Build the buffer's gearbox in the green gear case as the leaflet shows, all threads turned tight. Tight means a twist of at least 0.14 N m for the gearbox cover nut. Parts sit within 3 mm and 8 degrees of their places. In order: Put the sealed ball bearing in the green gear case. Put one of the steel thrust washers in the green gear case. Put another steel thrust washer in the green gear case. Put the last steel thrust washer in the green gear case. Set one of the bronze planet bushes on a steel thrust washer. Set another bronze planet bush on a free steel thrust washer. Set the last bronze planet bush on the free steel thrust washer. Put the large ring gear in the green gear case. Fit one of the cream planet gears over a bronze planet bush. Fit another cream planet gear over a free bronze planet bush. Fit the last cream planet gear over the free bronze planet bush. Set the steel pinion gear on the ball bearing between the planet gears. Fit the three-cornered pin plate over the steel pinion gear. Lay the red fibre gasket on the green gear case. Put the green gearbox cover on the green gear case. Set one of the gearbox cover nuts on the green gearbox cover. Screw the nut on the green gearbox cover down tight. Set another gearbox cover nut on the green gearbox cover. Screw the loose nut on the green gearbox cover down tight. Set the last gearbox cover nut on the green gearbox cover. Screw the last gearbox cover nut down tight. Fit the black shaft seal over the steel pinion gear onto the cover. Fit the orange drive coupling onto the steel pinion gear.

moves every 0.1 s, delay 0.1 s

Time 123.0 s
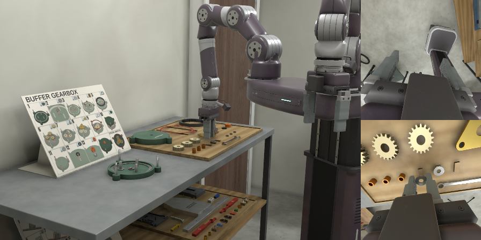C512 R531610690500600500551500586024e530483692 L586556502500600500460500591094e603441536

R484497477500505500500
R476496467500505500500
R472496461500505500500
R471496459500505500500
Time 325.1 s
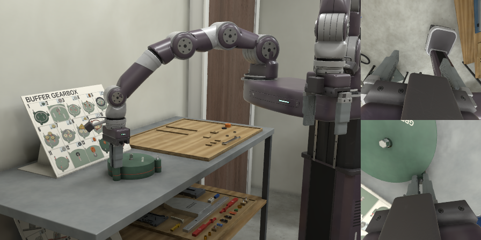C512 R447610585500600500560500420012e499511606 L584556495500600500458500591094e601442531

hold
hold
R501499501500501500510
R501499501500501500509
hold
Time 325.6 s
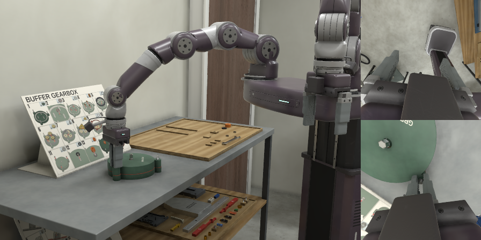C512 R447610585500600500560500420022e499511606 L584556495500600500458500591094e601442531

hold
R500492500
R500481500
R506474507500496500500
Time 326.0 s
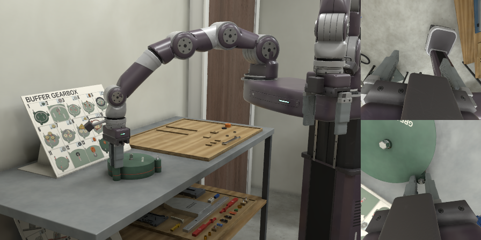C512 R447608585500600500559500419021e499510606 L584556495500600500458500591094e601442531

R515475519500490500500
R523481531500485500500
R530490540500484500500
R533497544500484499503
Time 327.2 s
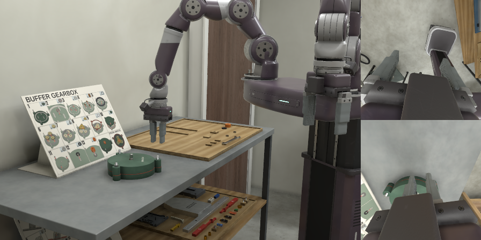C512 R481600631499600499595500469024e509479633 L584556495500600501458500591094e601442530

R534503544501484500500
R534502545501484499500
R533502544500483499500
R533503544500483500500
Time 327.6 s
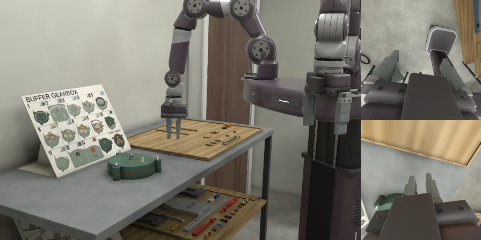C512 R497601653500600499600500497024e516477652 L584556495500600501458500591094e601442530

R534503544501484500500
R534502544501484500500
R534502544501484500500
R534503544501484499500
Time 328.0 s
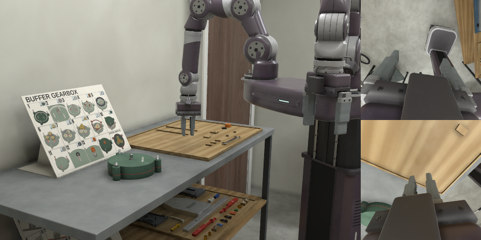C512 R509602670499600499598501519024e523477664 L584556495500600500458500591094e601442530

R534503544500484499500e525504534
R533503544500484500500e530505531 Le501501502
R533502545501483500500
R534502544501483499500
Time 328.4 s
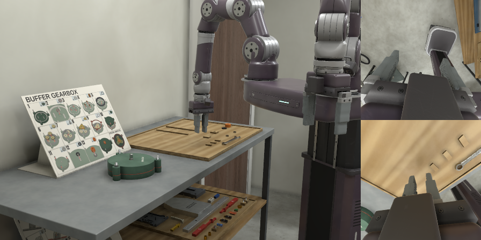C512 R525604692499600499589501545024e538479681 L584556495500600500458500591094e601442531

R534503544501484499500
R533503544501484500500
R533503544501484500500
R533503544501484499500
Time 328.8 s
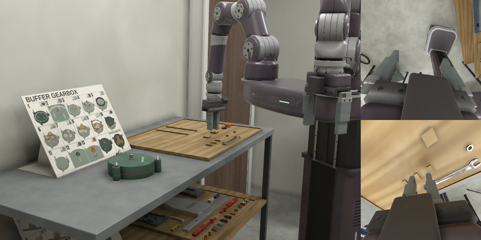C512 R540605712499600499575502566024e550483692 L584556495500600500458500591094e601442531

R533504545501483499500
R529505539501484499500
R524506530501484500500
R515505519501487500500
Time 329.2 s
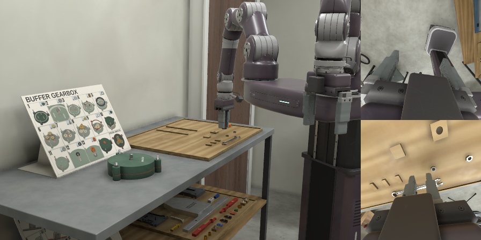C512 R552607728500600499560501580024e558487699 L584556495500600500458500591094e601442531

R506502508
hold
hold
hold
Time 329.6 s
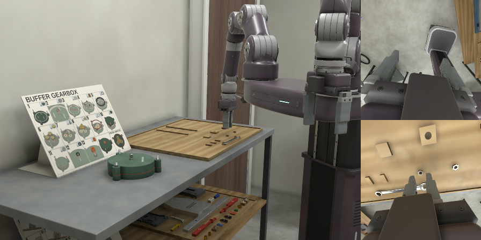C512 R555609733499600499550501587024e561490701 L584556495500600500458500591094e601442531

hold
hold
R499500498
hold
hold
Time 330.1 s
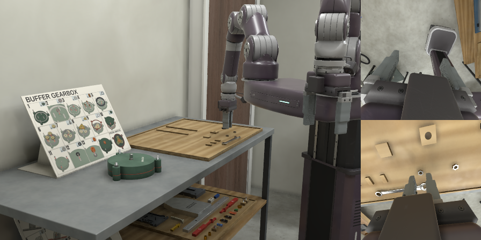C512 R555609733500600500550501587024e561490701 L584556495500600500458500591094e601442531

hold
R500511499
R501523499500501500500
R500520499
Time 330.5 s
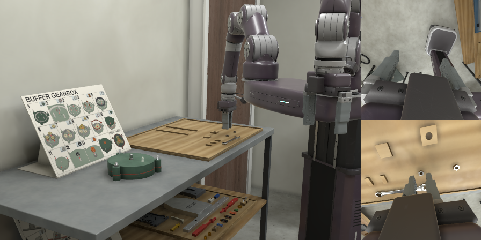C512 R555611733500600499550501587024e561492702 L584556495500600500458500591094e601442531

R500512499501501500500
R500507499
R500505499
hold
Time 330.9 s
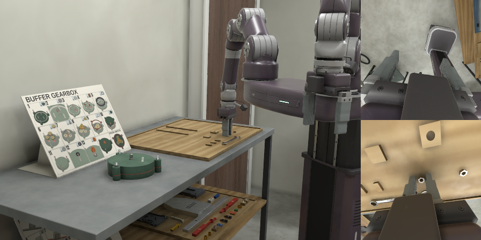C512 R555618733500600500551500586024e560498703 L584556495500600500458500591094e601442531

R500500499
R500500499500500500483
hold
hold
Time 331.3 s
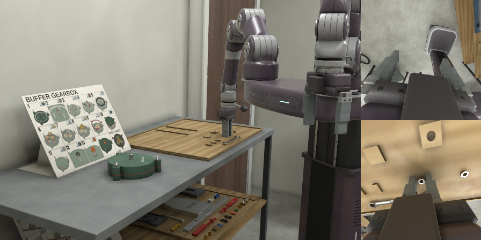C512 R555619733500600500551500586015e560499703 L584556495500600500458500591094e601442531

R500499499
R500498499
R500494499
R500489499
R500483499
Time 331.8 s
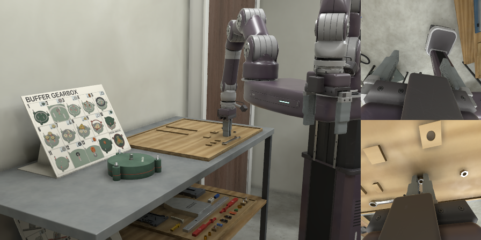C512 R555618733500600500551500586012e560498703 L584556495500600500458500591094e601442531

R500481499
R500486499
hold
hold
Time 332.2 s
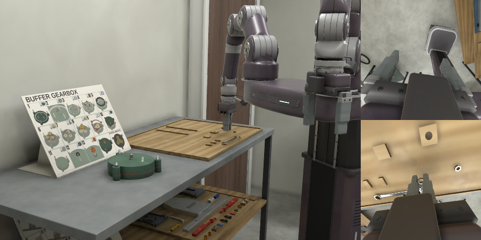C512 R555611732500600500551500586012e561492701 L584556495500600500458500591094e601442531

hold
R493498488500493500500
R485496474500486500500
R478495462500483500500
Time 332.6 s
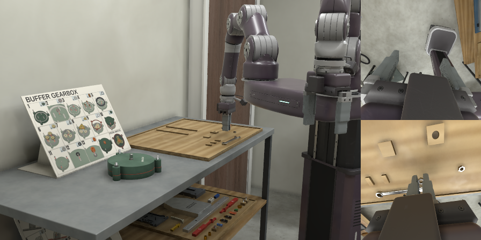C512 R552611727500600500542500591012e558490699 L584556496500600500458500591094e601442531

R473494455500483500500
R472494453500484500500
R472494452499484500500
R472494452499483501500
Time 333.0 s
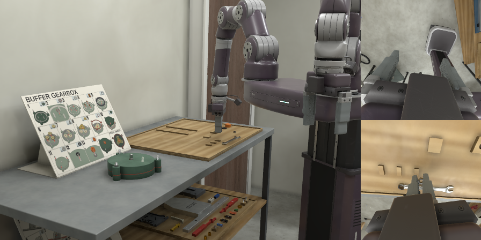C512 R542609710501600501521499598012e550485693 L584556495500600500458500591094e601442531

R473495452499483501500
R472495452499484500500e475493468 Le500499500
R472494453499484500500e478495462 Le500499500
R472494454500483500500e481495460 Le500499500
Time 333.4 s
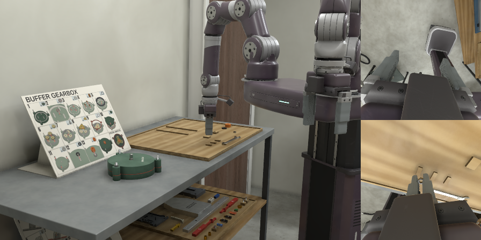C512 R529607689500600500495500600012e538481681 L584556495500600500458500591094e601442531

R473494454500484500500e480496461
R472494454499484500500e479495463
R472495453499483500500e478495464
R472495453499484501500e481496463
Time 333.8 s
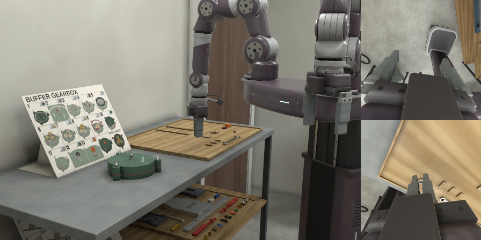C512 R515604666500600501467500594012e527478660 L584556495500600500458500591094e601441530

R472494454499484501500e484497463
R472494453499483500500e487497461
R471494454500484500500e491498462
R471494453499484500500e492499463
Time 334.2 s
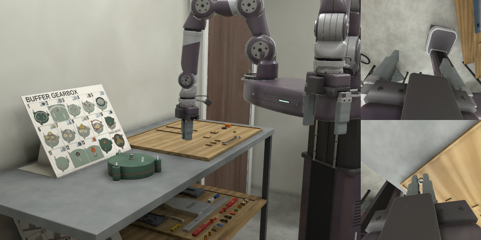C512 R505602648500600501447500585012e521477647 L584556495500600500458500591094e601441530

R472494453499483500500e491500467
R471495453499483501500e490501468
R471495454499484501500
R472496453499484500500
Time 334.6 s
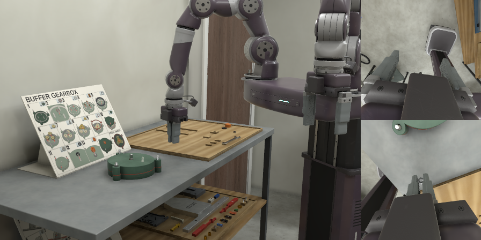C512 R492600627500600501427499569012e517477631 L584556495500600500458500591094e601441530

R473497455499484500500
R477499462499483500500
R484501473498485500500
R491501486498491501500
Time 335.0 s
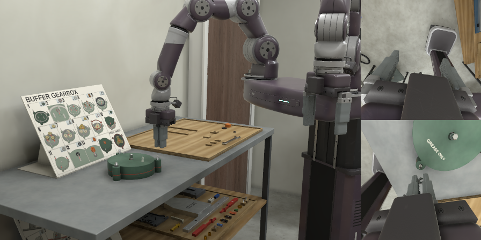C512 R481600608500600500411500546012e513481618 L584556495500600500458500591094e601441530

R497500496499497501500
hold
hold
hold
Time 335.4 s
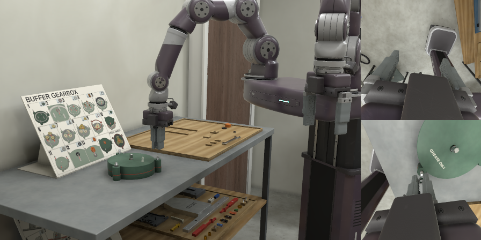C512 R480600607500600499410500544012e513482617 L584556495500600500458500591094e601441530

hold
R501499501
R501499502
hold
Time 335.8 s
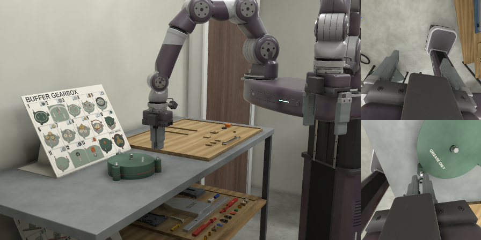C512 R480600607500600499410500544012e513482617 L584556495500600500458500591094e601441530

hold
hold
R500509500
R501518500
R501514501
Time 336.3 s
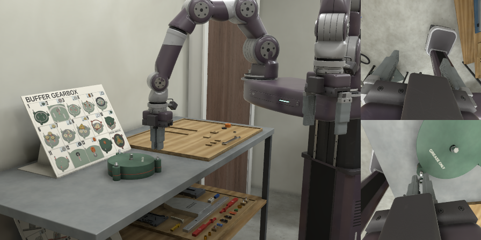C512 R480601607500600500410500544012e512483617 L584556495500600500458500591094e601441530

R501506501
R501502500
R501501500
R500501501
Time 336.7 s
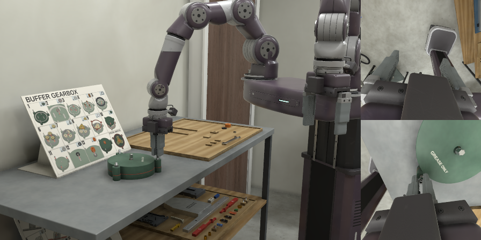C512 R480606607500600499410500544012e511487617 L584556495500600500458500591094e601441530

R500501501
R500502500
R501503500
hold
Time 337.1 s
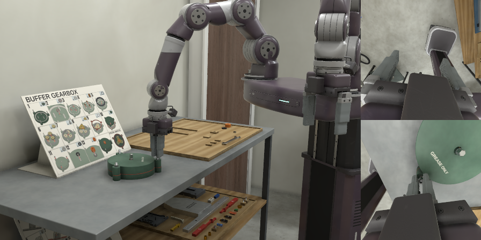C512 R480607607500600500410500544012e510488617 L584556495500600500458500591094e601441530

hold
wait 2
R501500500
R501501500
R501502500
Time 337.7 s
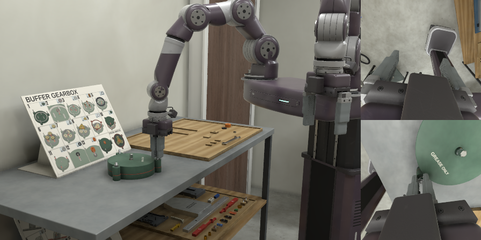C512 R480608607500600500410500544012e510489617 L584556495500600500458500591094e601441530

R501502500500504500500
R500500500500523500500
R500500500500544500500
R500500501500553500500
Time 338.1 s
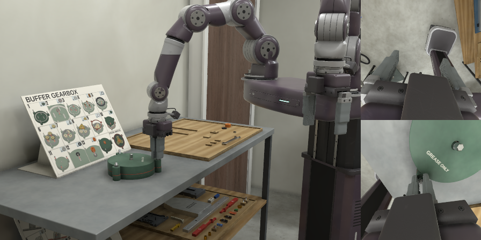C512 R480608607500600500423500564012e510489617 L584556495500600500458500591094e601441530

R500500500500555500500
R500500500500555500500
R500500500500554500500
R500500500500554500500
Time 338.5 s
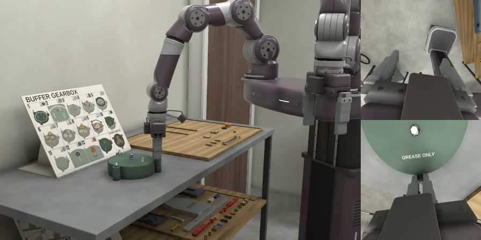C512 R479608608500600500497500600012e510489617 L584556495500600500458500591094e601441530

R500500500500554500500
R500500500500555500500
R500500500500555501500
R500500500500554501500
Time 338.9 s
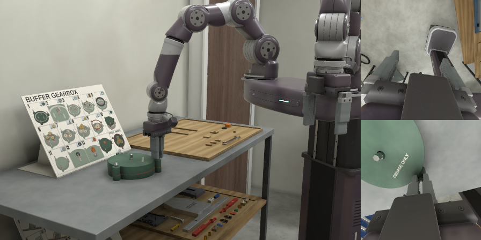C512 R480608608500600500572500569012e509489617 L584556495500600500458500591094e601441530

R500500500500554500500
R500500499500555500500
R500500499500554501500
R500500499500554501500
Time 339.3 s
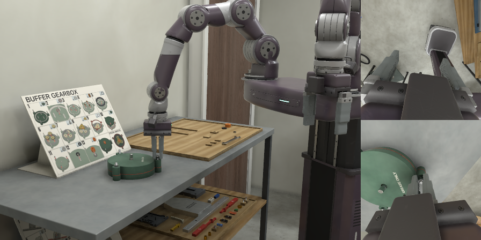C512 R480609608500600500599500483012e509489617 L584556495500600500458500591094e601441530

R500500499500553501500
R500500499500542501500
R499500499500528500500
R499500500500517500500
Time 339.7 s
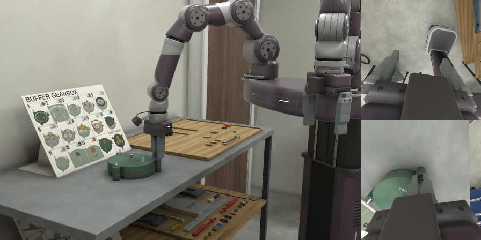C512 R480609608500600500572500431012e509489617 L584556495500600500458500591094e601441530

R499500500499509501510
R499500500499505501509
R499500500500504501500
hold
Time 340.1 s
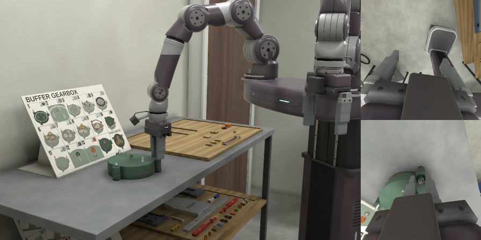C512 R480609608500600500561500421021e509489617 L584556495500600500458500591094e601441530

R501499500500501500500
hold
hold
hold
hold
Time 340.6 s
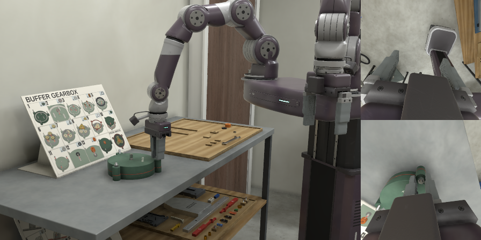C512 R480609608500600500560500420021e509489617 L584556495500600500458500591094e601441530

R500499501500477500500
R501499501500454500500
R501499501500446500500
R500499500500446500500
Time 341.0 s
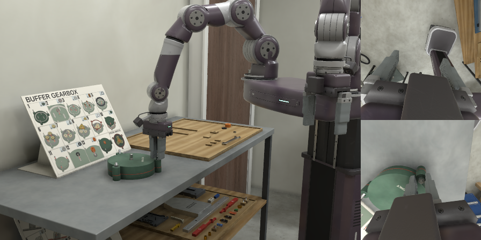C512 R480609608500600500589500454021e509489617 L584556495500600500458500591094e601441530

R500499500500446500500
R501499500499446500500
R501499500499446500500
R500499501500447500500
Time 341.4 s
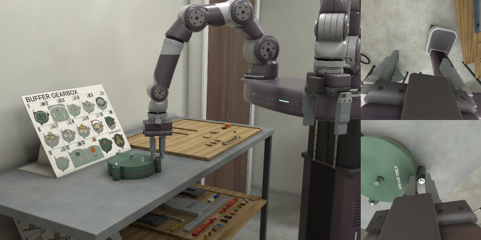C512 R480609607500600499594500534021e509489617 L584556495500600500458500591094e601441530

R501500501500446500500
R501500500500446500500
R501499500500447500500
R501499500500446500500
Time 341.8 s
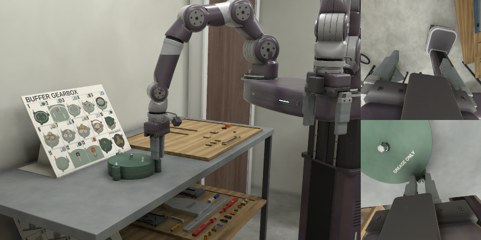C512 R479609607500600500529500596021e509489617 L584556495500600500458500591094e601441530

R501499500500446500500e503502501 Le499500500
R501499500500446500500
R501499501500446500500
R501500501500447500500
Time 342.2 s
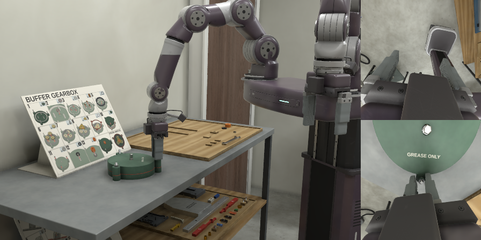C512 R480609607500600500449500586021e510489617 L584556495500600500458500591094e601441530

R501500501500447500500
R501499500500446500500
R501499500500446500500
R501499501500449500486
